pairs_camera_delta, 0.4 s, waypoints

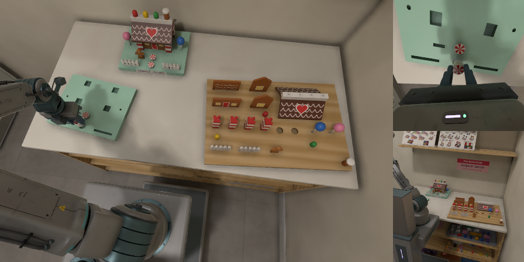R -459 -37 787, 1 34 94, 100 0 -1, 26. Base. Camera 797, 0 -34 -94

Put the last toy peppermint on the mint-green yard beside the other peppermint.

position x=-4 y=+3 z=+8 rotation rx=+0.0 ry=-0.2 rz=+0.0 grip=-26 | base forward=+0 left=+0 turn_left=+0.0
